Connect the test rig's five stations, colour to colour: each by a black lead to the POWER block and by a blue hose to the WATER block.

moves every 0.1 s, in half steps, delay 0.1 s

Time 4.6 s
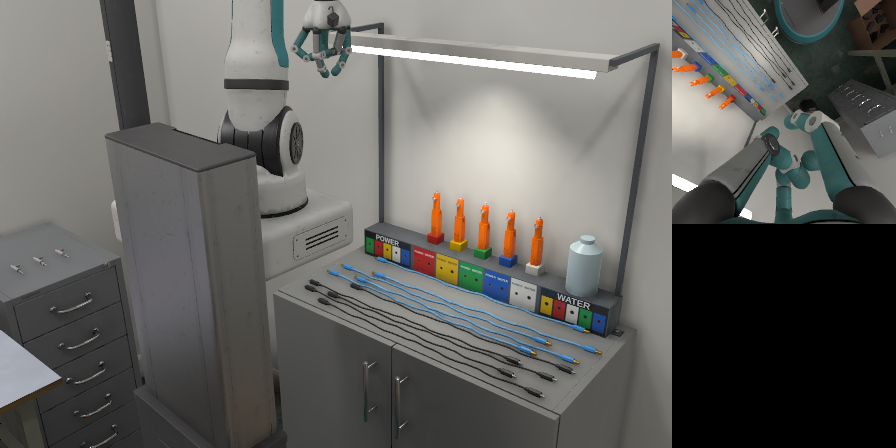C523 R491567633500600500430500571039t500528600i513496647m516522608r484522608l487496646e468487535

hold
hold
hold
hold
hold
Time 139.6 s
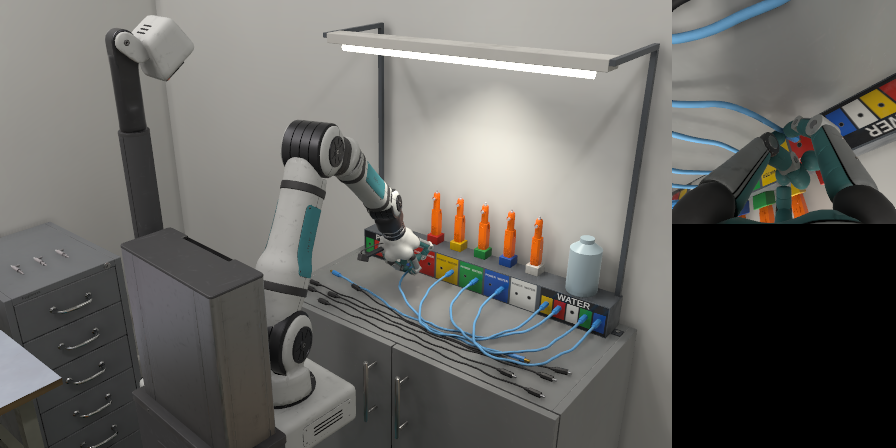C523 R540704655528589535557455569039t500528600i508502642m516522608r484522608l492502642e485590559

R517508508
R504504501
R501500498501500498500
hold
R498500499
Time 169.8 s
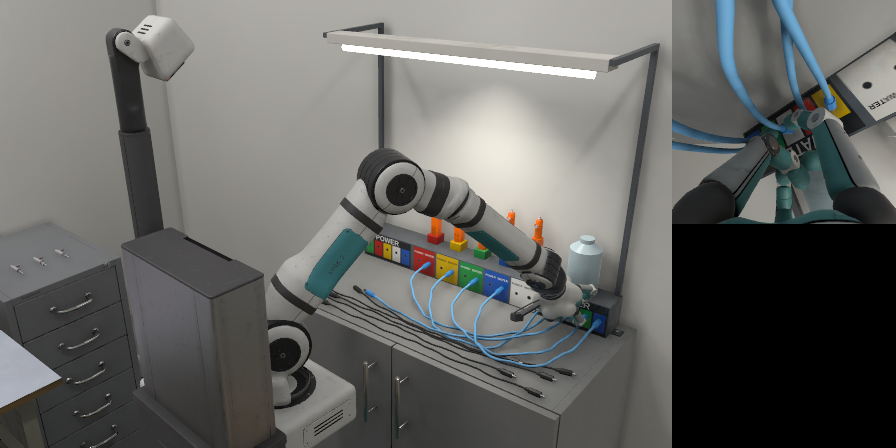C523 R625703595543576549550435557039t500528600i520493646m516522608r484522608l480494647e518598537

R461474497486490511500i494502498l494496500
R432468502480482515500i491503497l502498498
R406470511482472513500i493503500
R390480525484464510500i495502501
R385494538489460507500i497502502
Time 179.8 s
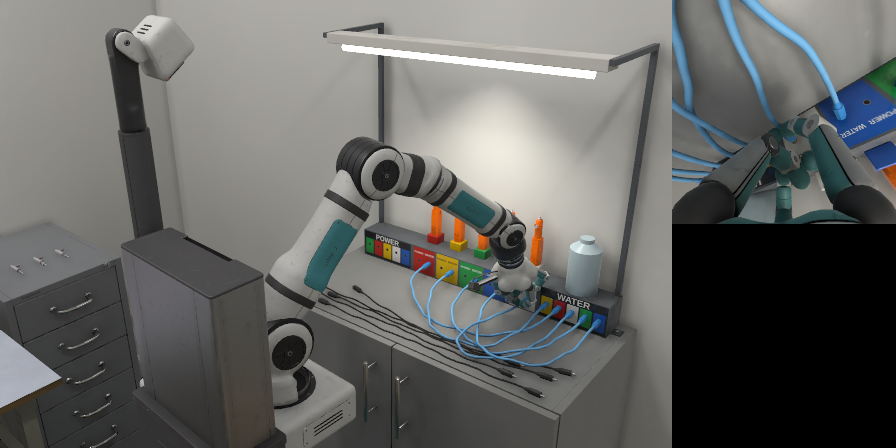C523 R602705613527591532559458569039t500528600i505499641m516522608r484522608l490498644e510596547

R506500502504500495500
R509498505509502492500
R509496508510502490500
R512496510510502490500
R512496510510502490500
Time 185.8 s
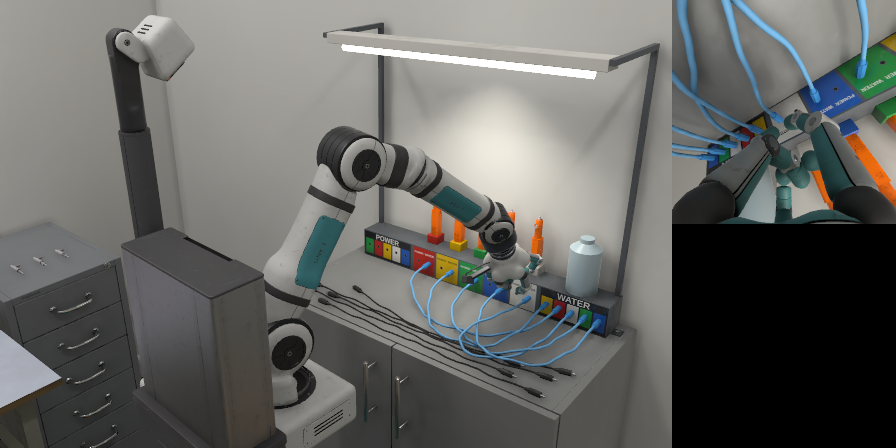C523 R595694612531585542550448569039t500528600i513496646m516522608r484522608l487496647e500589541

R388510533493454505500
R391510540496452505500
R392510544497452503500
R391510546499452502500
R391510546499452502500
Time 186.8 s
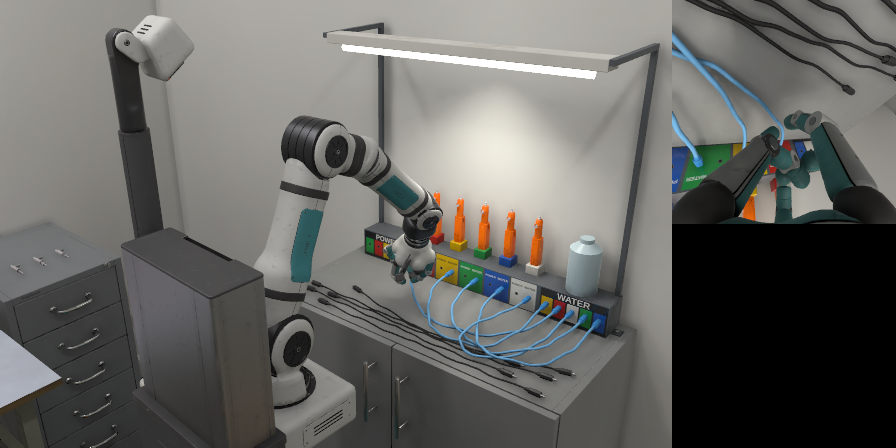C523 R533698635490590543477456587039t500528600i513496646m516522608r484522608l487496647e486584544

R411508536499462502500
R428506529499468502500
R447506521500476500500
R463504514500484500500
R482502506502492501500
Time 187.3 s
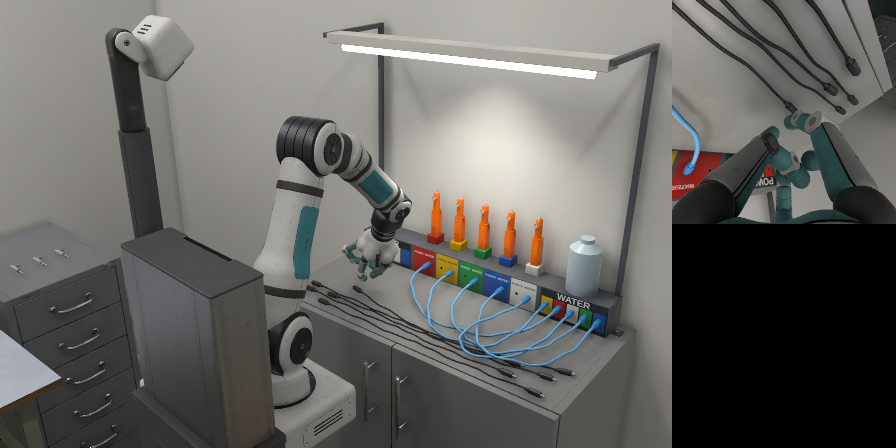C523 R511700644477591535449458575039t500528600i513496646m516522608r484522608l487496647e483586550

hold
hold
R501500498500500500500
hold
R498504499
R497524500500504500500
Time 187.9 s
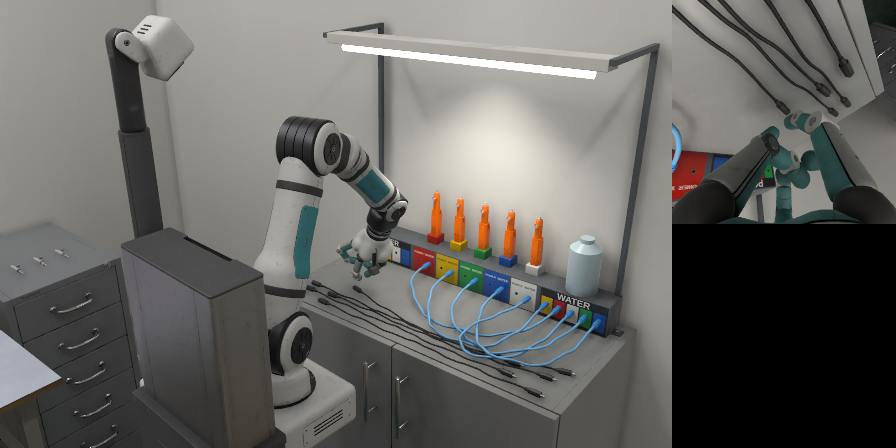C523 R508700645475591534446458573039t500528600i513496646m516522608r484522608l487496647e482586551

R495542503500508500500
R495546503500508500500
R499542502
R500534500500502500500
R501524498
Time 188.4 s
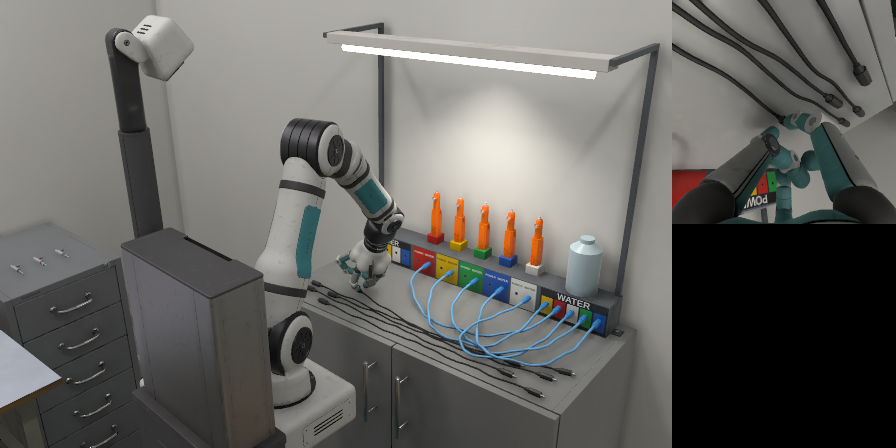C523 R507709646477591535450458576039t500528600i513496646m516522608r484522608l487496647e484588555

R500512497
Rl499498500
Ri501496502l498496501
Ri502495502l497494502
Ri489500497l509499498
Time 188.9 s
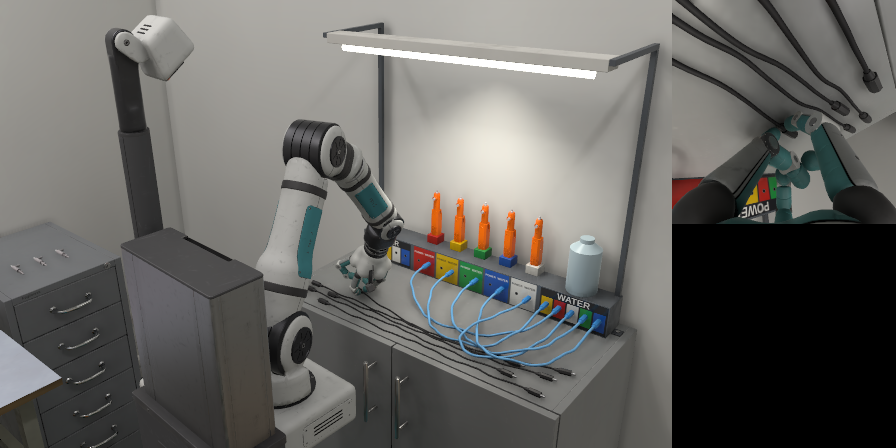C523 R507712646477591536450458576039t500528600i512497646m516522608r484522608l487497646e485589556

Ri478505484l521504485
Ri479505485
Ri484504487l515503488
Ri486501490l514500491
Rl512499493
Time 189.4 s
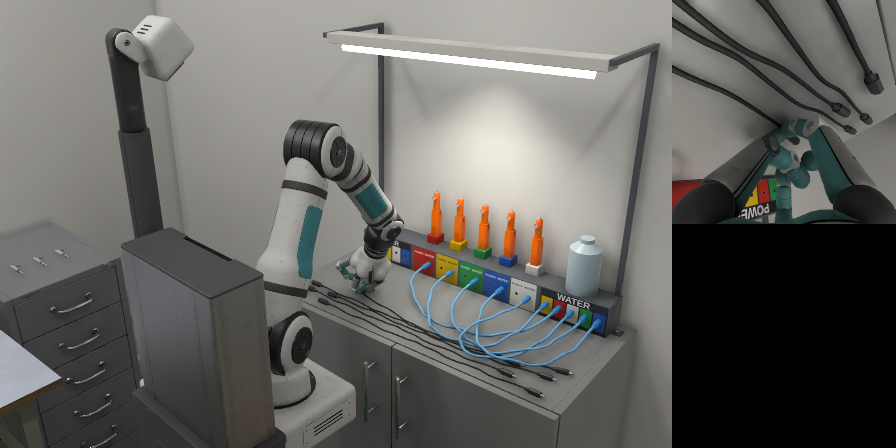C523 R507712646477591535450458576039t500528600i506500642m516522608r484522608l493500642e485589557

hold
hold
hold
hold
R496482505
R488464511
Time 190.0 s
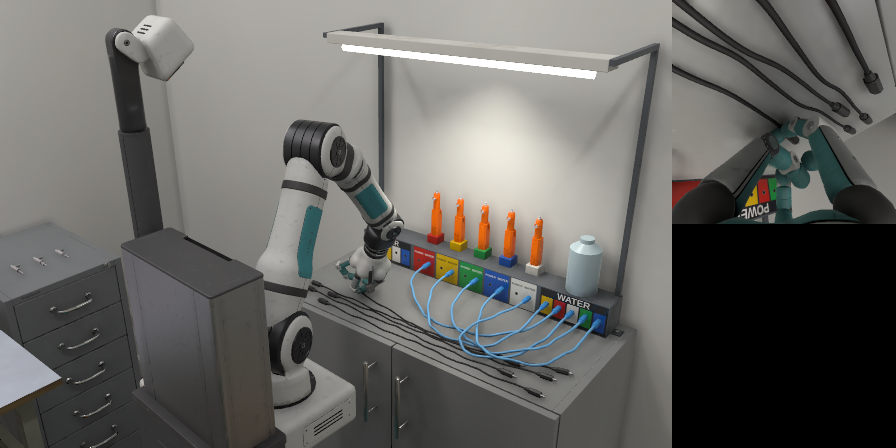C523 R507712646477591535450458576039t500528600i506500642m516522608r484522608l493499642e485589557

R469464529
R448476548500502500500
R434490560
R430496564
R430496564502502501500
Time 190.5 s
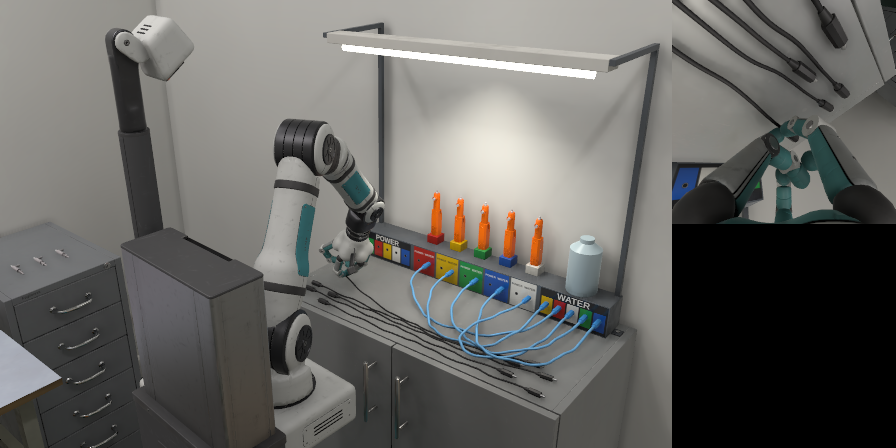C523 R495705659478591535451458577039t500528600i505499642m516522608r484522608l492499643e480589558

R429496563
R429496563500502500500
R427496565
R427498565503502500500
R429498563
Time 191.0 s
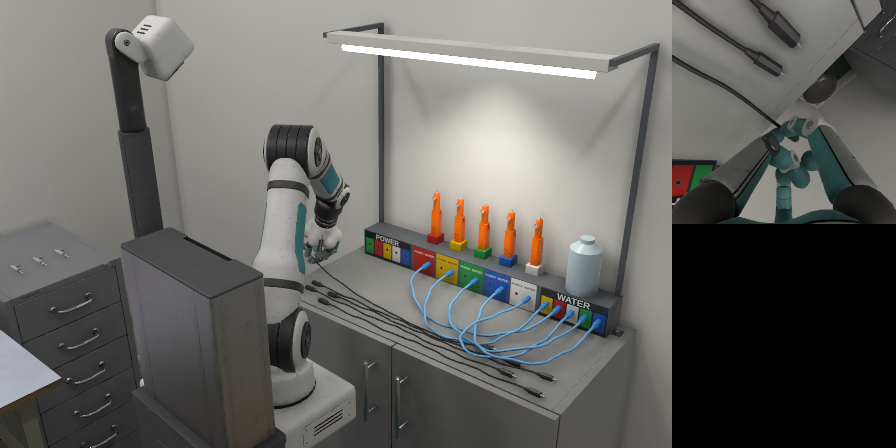C523 R475704677478591535452459577039t500528600i505499642m516522608r484522608l492499643e474594568

R429496563502502501500
R429496563
R429496563500502500500
R430496564
R430496564502502501500
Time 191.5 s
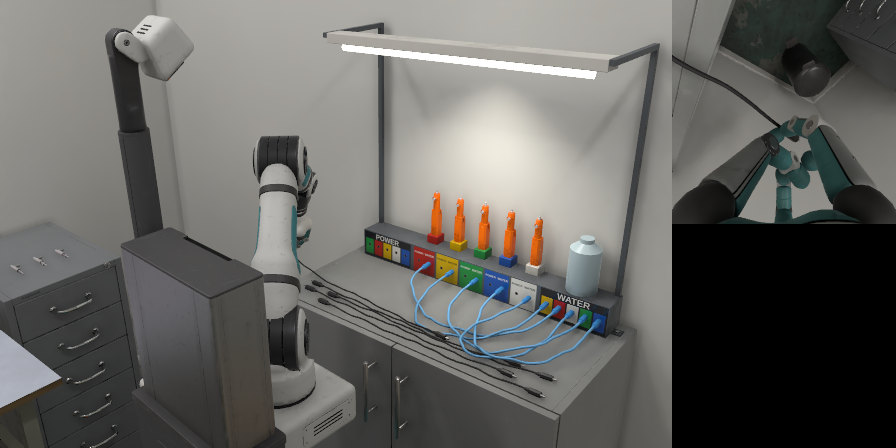C523 R455703696479591536454459578039t500528600i505499642m516522608r484522608l492499643e467602580

R430496564
R436490564502506501500
R450484562500512500500
R479474555501518498500
R508466545501524498500
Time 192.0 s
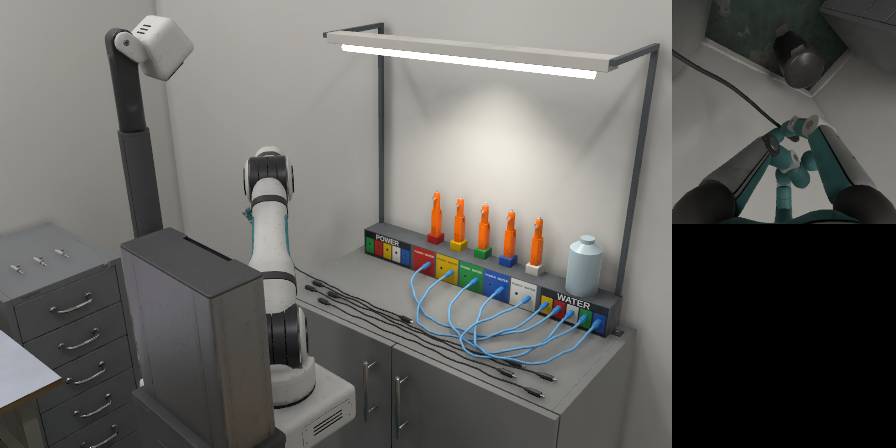C523 R438700714482591537459459582039t500528600i505499642m516522608r484522608l492499643e459616592

R528460533500528500500
R540466517499530502500
R560478489498532499500
R577490462498534499500
R586496444500534500500
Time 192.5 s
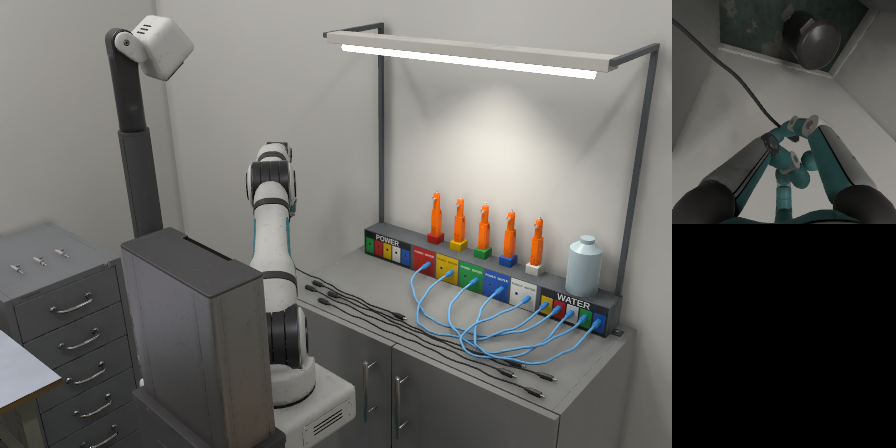C523 R450692718493592539484460590039t500528600i505499642m516522608r484522608l492499643e459620594

R587502437498532499500
R586506435497530500500
R584506437497530500500
R587504437497532500500
R587506437496532499500
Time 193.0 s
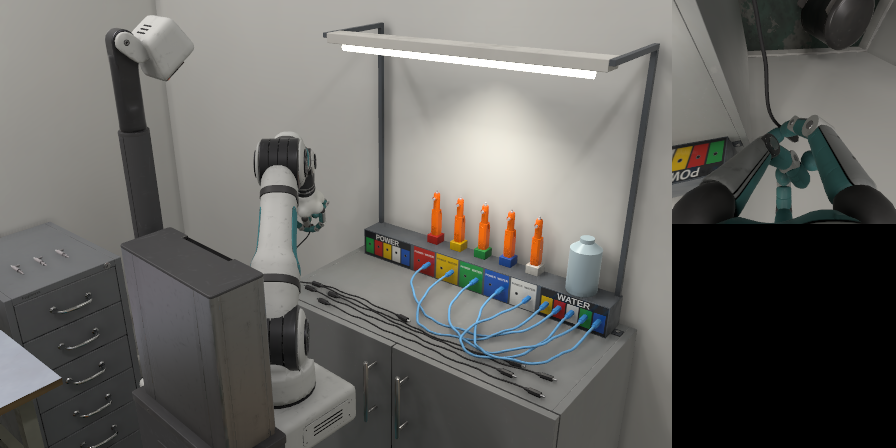C523 R477693699506592538515462591039t500528600i505499642m516522608r484522608l493499643e468602579

R587506437496532499500
R584508437497532500500
R586512438497532500500
R586518441497534500500
R586522444497536500500
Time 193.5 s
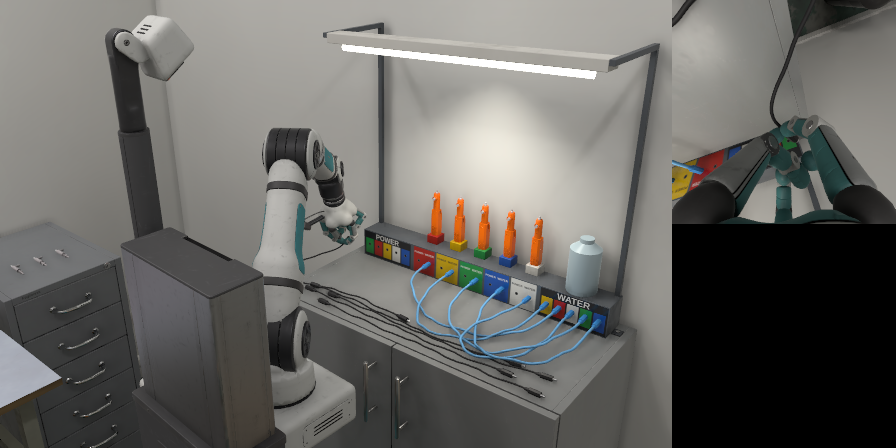C523 R499695684515593533540464584039t500528600i505499642m516522608r484522608l493499643e473596572

R586524451497534500500
R581528470497528500500
R573528489500520500500
R555524506500512500500
R537518512498508499500
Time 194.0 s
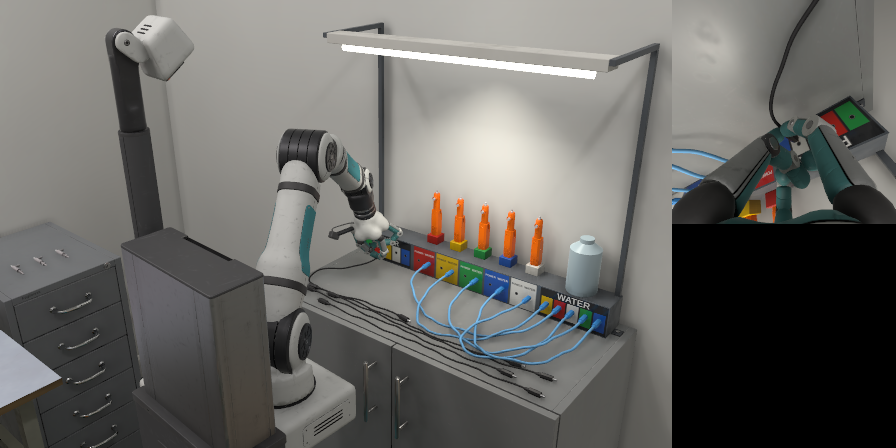C523 R522703676522594526562466571039t500528600i505499642m516522608r484522608l493499643e481598573

R517510508
R504502501
hold
hold
hold
hold
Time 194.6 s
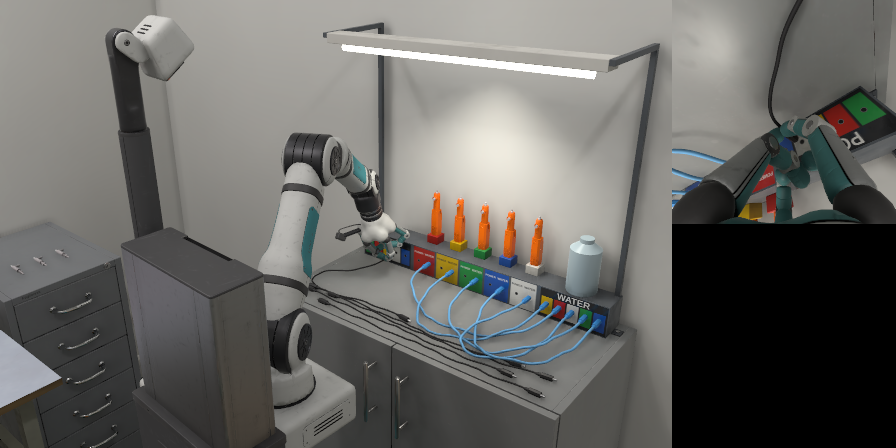C523 R524704677523594525563466570039t500528600i505499642m516522608r484522608l493499643e482600574

R503500505499500502500
R507500511496500505500
R507502508
R506500505
R505500504
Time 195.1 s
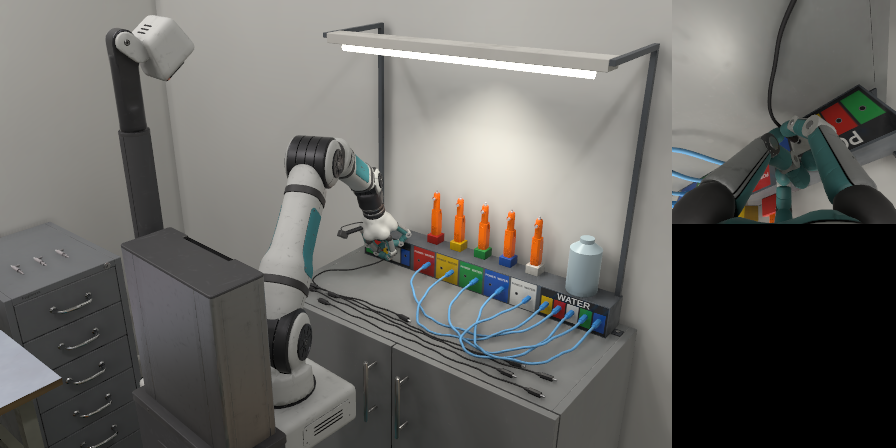C523 R525704679521595523563468571039t500528600i505499642m516522608r484522608l493499643e483602576

R505502504
R505500504504500498500
R506498502505500497500
R504498501
R502500501503500497500
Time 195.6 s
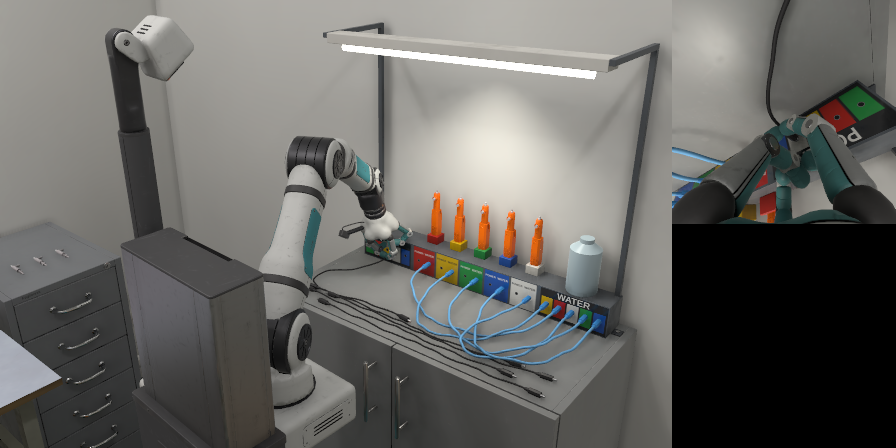C523 R526704680522594525563466570039t500528600i506497643m516522608r484522608l493497643e483602577

R502500501
hold
hold
R503500500
hold
hold
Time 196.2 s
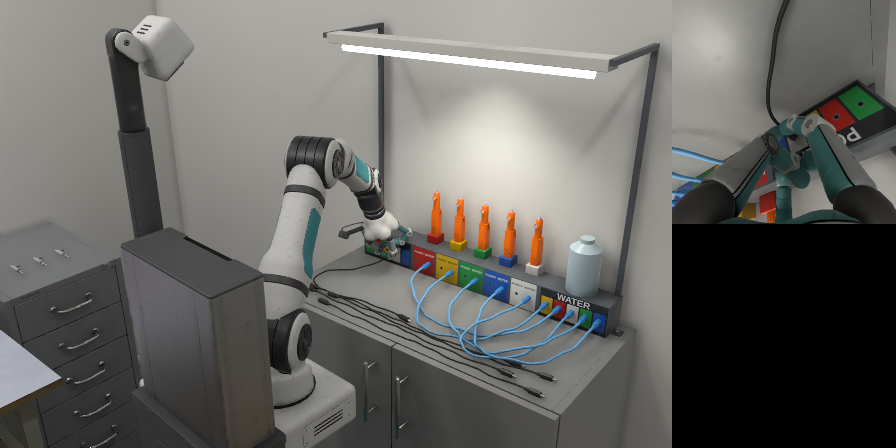C523 R526704680523594526563465570039t500528600i506497643m516522608r484522608l493496643e483602577

hold
hold
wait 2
R504498501504500498500
R506498505507500495500
R508498506508500493500
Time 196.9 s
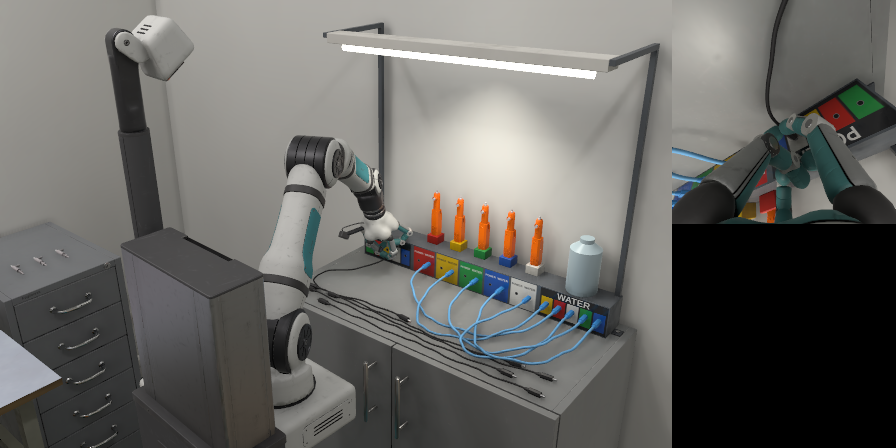C523 R527703681525593527562463569039t500528600i506495643m516522608r484522608l493495643e483602576

R508498506508498493500
hold
hold
hold
R507498503503500497500
R508496506505500497500
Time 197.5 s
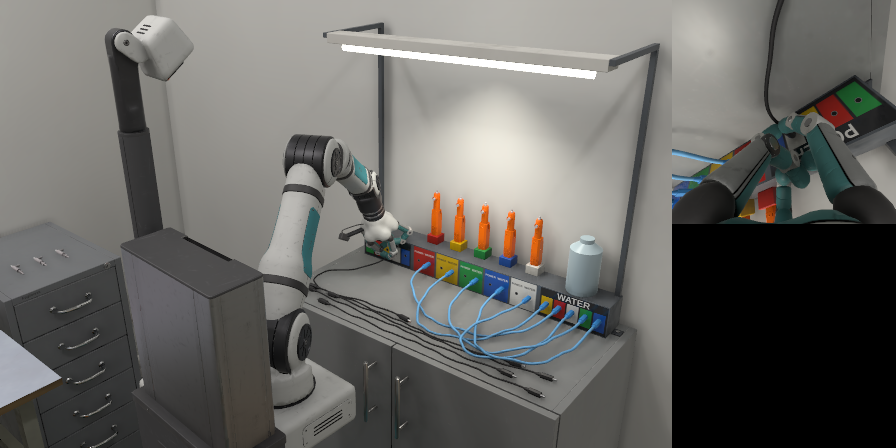C523 R527703681527591530561460568039t500528600i506494643m516522608r484522608l493493643e483601576

R508496506
hold
hold
R504500501
R501502498
R499504494
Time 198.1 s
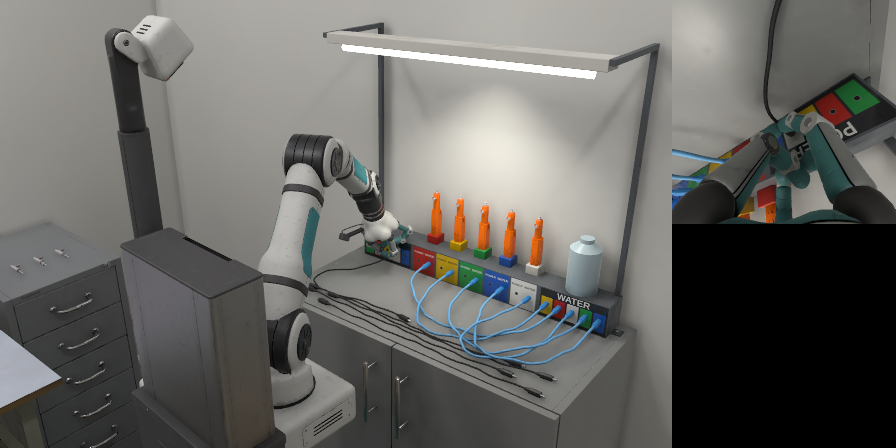C523 R528703682528591532560458568039t500528600i506493643m516522608r484522608l493492643e482601575

R498504493
hold
hold
hold
Ri498500498l500500499
Ri511496500l489496500
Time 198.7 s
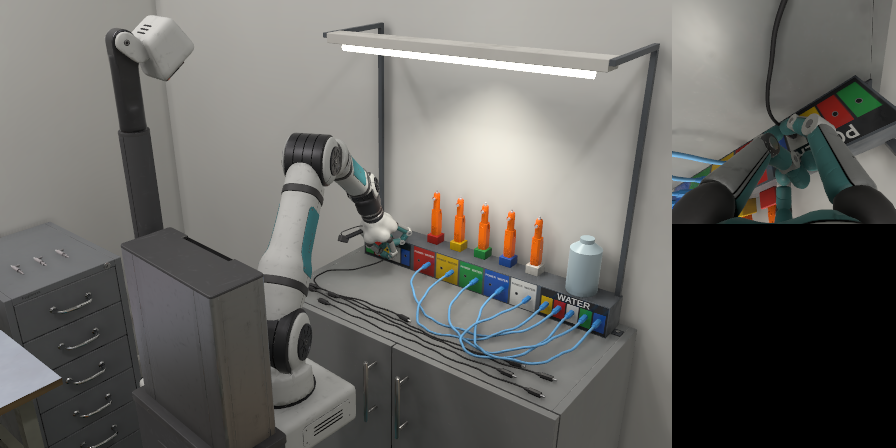C523 R527704681528591532560458567039t500528600i506497643m516522608r484522608l493496643e482600575

hold
Ri512497501l488496501
Ri504499503l497500503
Ri499501503l502502503
Ri496502502l505503502
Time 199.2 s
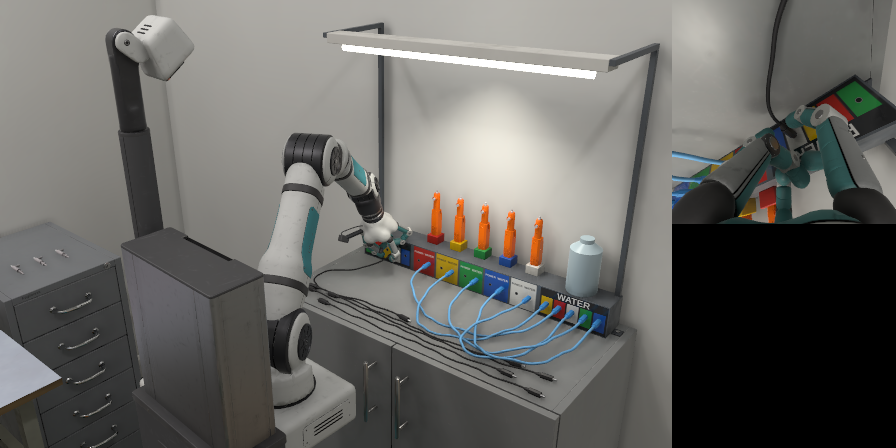C523 R527704681528590532560457567039t500528600i517493644m516522608r484522608l482493644e482600575

Ri496502502l504502501
hold
Rl501501501
hold
hold
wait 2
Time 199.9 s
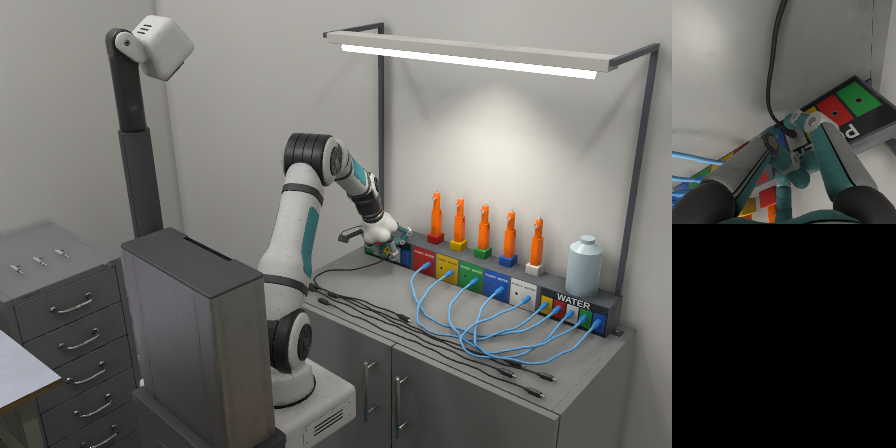C523 R527704681528590532560457567039t500528600i513495647m516522608r484522608l486495647e482600575

hold
hold
R503508500503500497500
R504514501505500494500
R502512501
hold
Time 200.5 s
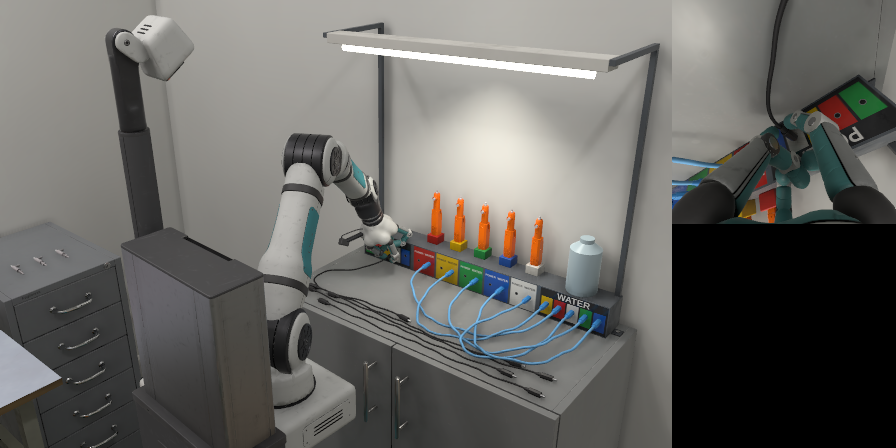C523 R528705681530589534559454567039t500528600i513495647m516522608r484522608l486496647e482600575

R501500498
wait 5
Ri481506488l519506488
Ri479507485l522507485
Ri478508484l522507484
Ri480509483l520507483
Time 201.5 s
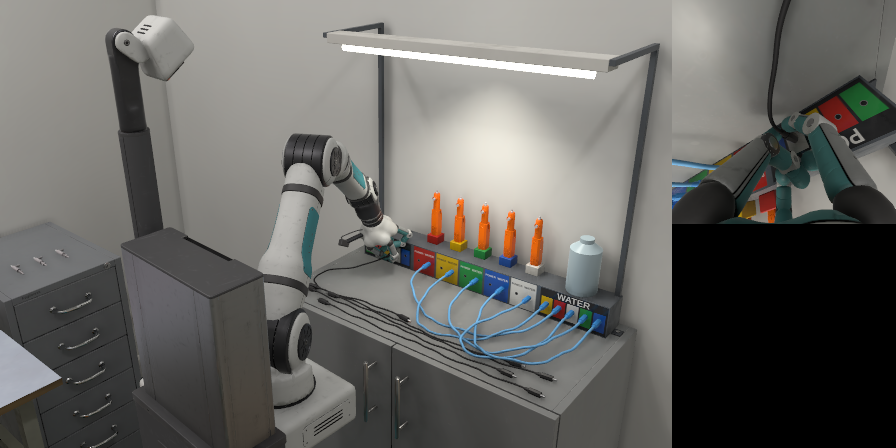C523 R528706681530589534559455567039t500528600i506496643m516522608r484522608l494498643e482601575

Ri480508483l520506482
Ri483506485l517505485
Ri484505486l516504486
hold
hold
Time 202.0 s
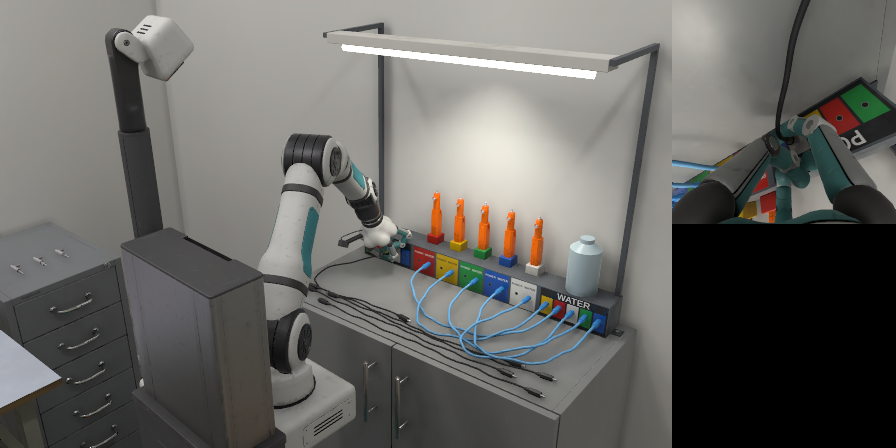C523 R527706681530589534559455567039t500528600i505499641m516522608r484522608l495500641e482600575

R497496497l515503487
R493496492
R492496488
R490498487
Rl515501489
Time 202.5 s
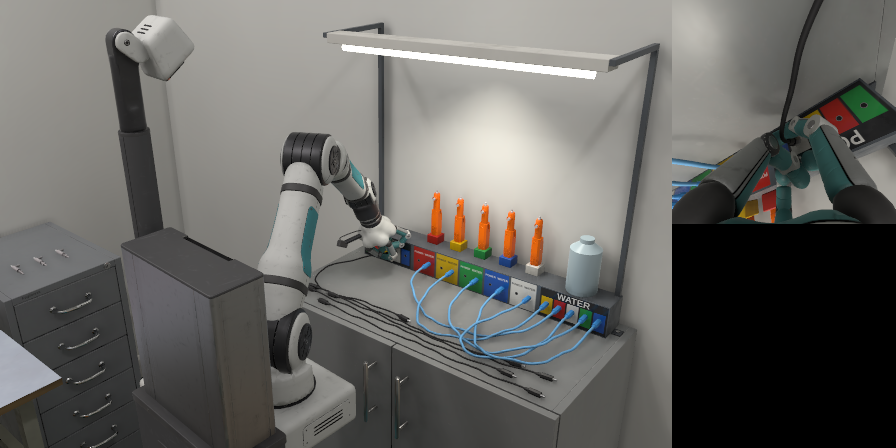C523 R526705679531589534559454567039t500528600i505501640m516522608r484522608l495502639e481599573

hold
R500502497
hold
hold
Ri512493506l488492508
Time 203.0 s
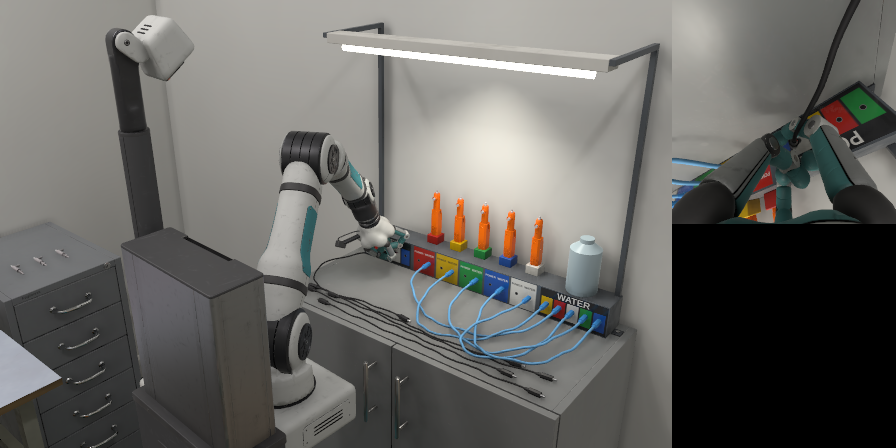C523 R526705679531589534559454567039t500528600i505501640m516522608r484522608l495503639e481599573

hold
Ri511494506
hold
hold
hold
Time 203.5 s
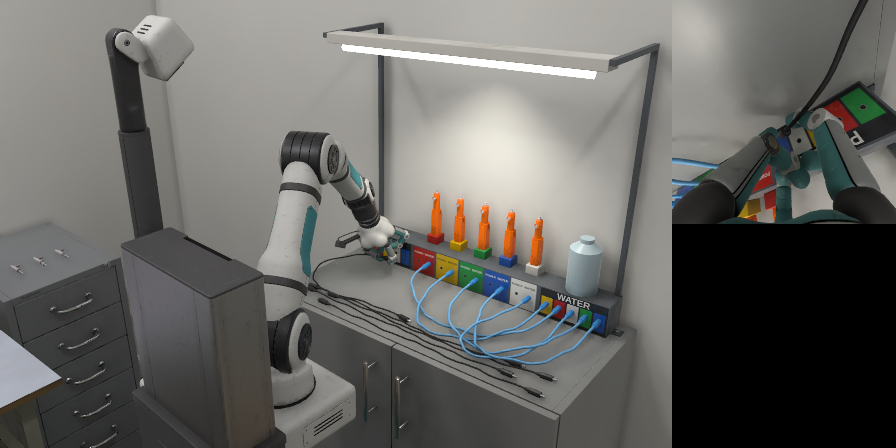C523 R525705679531589534559454567039t500528600i517495646m516522608r484522608l484495647e481599573

hold
hold
hold
hold
Ri496501500l503501500
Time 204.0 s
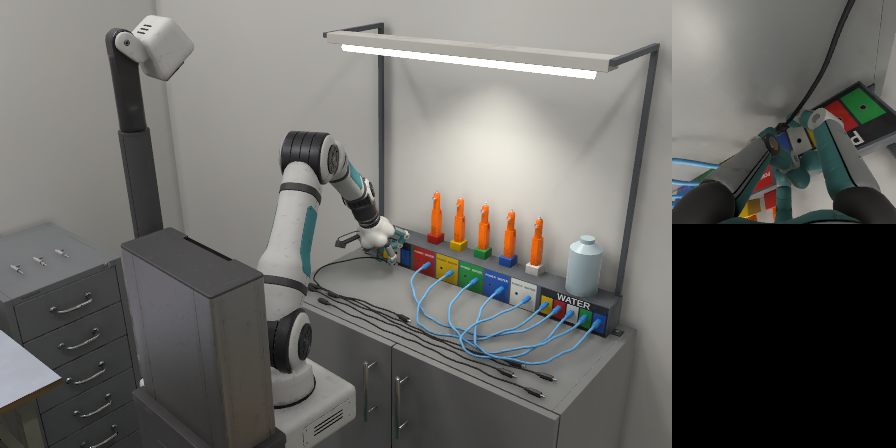C523 R526705679530589534559454567039t500528600i517495647m516522608r484522608l483495647e481599573

Ri480506489l520506488
Ri478507485l522507485
Ri478507484l522507484
Ri481505483l519505483
Ri483503486l517503487
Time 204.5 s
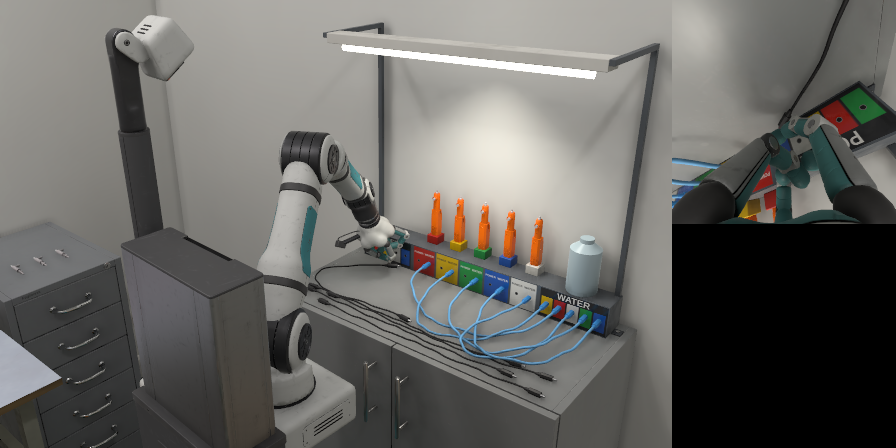C523 R526705679530589534559454567039t500528600i506501640m516522608r484522608l495501640e481599573

Ri484502487l516502488
Ri484501488l515501489
hold
hold
Ri508493507l491493507
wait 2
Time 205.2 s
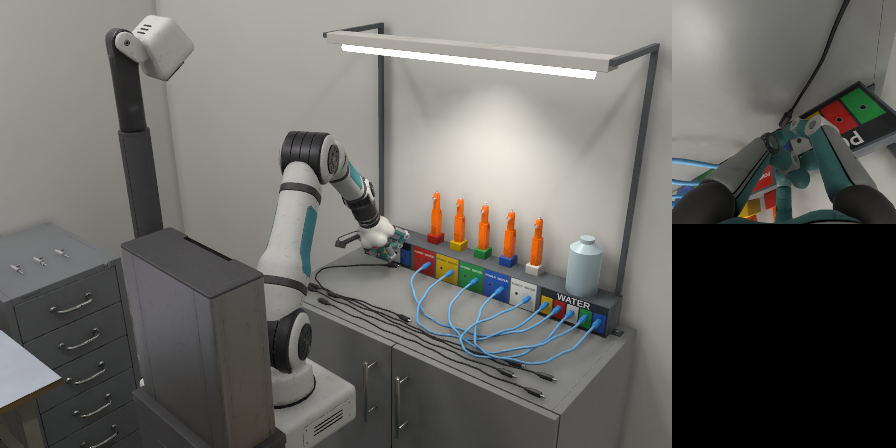C523 R526705679530589534559454567039t500528600i506501641m516522608r484522608l494502640e481599573

hold
hold
hold
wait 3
R493480489500502500500
R488460480503506500500
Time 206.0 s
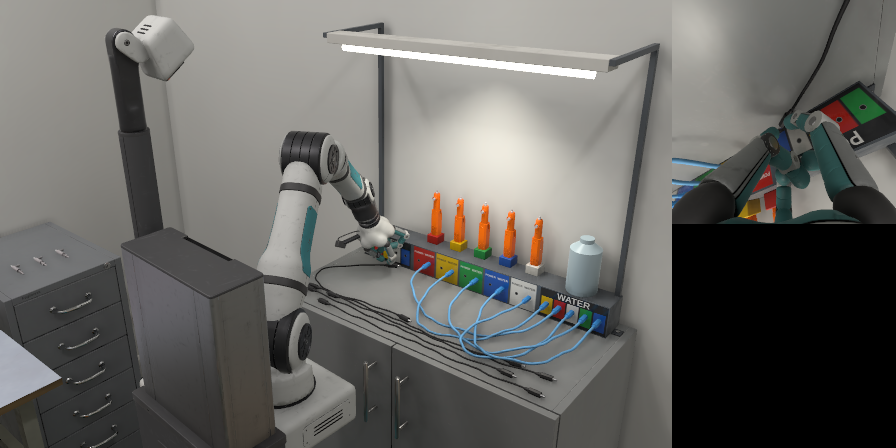C523 R526705679530589534559454567039t500528600i513495646m516522608r484522608l486496646e481599573

R493452464503518500500
R500458449501534498500
R503472438500548500500
R506488433499554502500
R507502428499556502500
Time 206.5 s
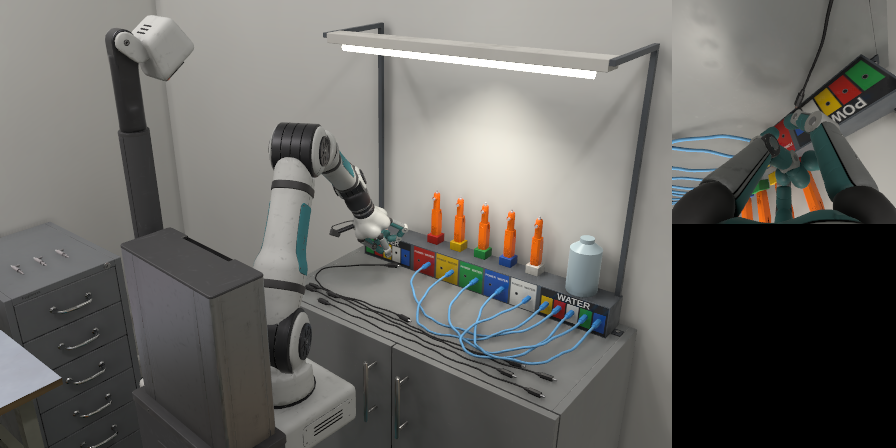C523 R525695666539589525576453545039t500528600i513495646m516522608r484522608l486496646e476591563

R505506430499556502500
R507510431499556502500
R508510429499556502500
R508510429499556502500
R508510429499556502500
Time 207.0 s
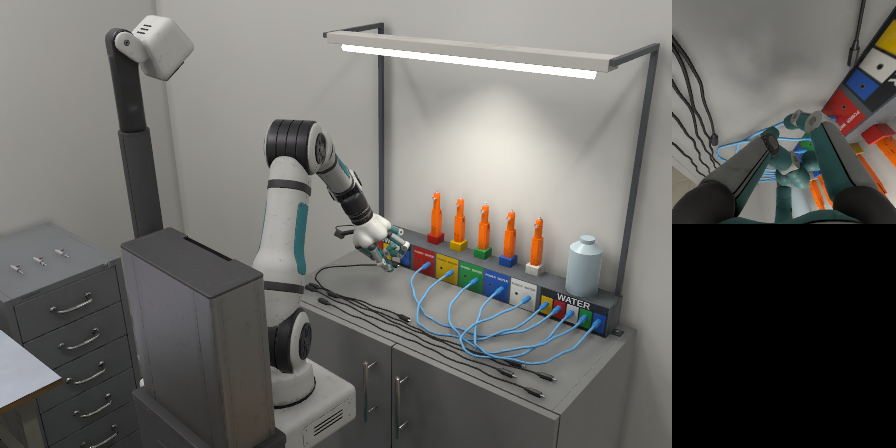C523 R526696648545589504589455505039t500528600i513495646m516522608r484522608l486496646e475589560

R508510429499556502500
R508508429500556503500
R508510432500556503500
R507510434500554503500
R508508439500548503500
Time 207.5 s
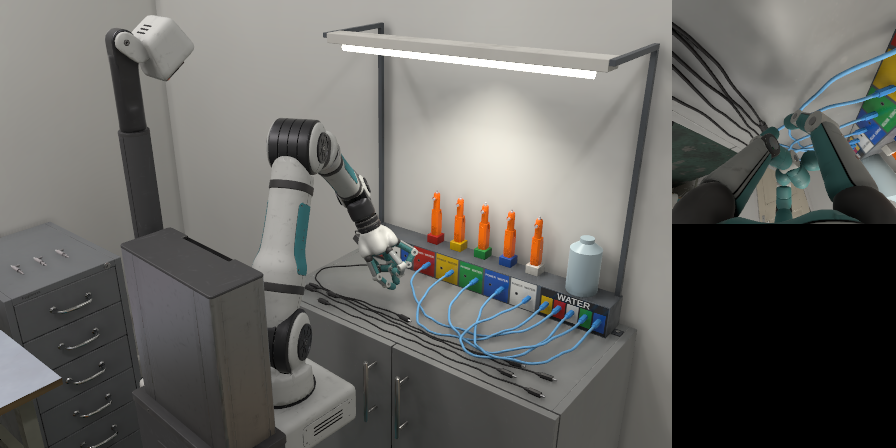C523 R528698628539590480580457458039t500528600i513495646m516522608r484522608l486496646e477588558

R507506449500540500500
R505506463500528500500
R502504476500518500500
R501502486500510500500
hold
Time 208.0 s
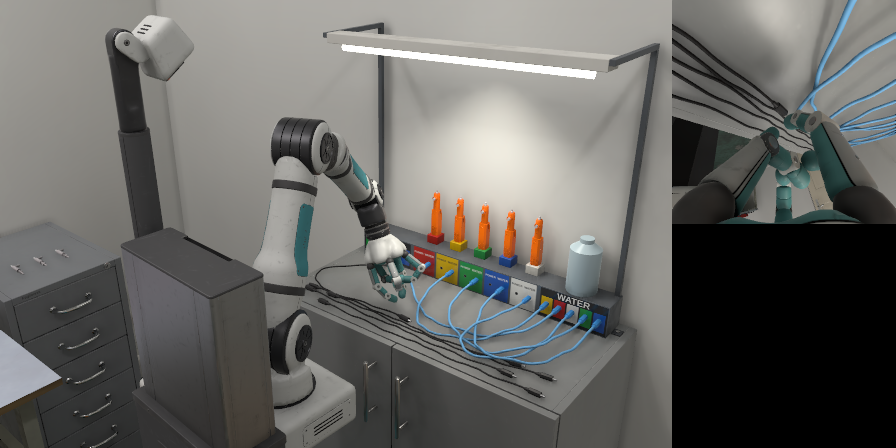C523 R529700615529591470562458434039t500528600i513495646m516522608r484522608l486496646e479587556

hold
hold
hold
R500524497500494500500
R501546496500490500500
R501546498500492500500
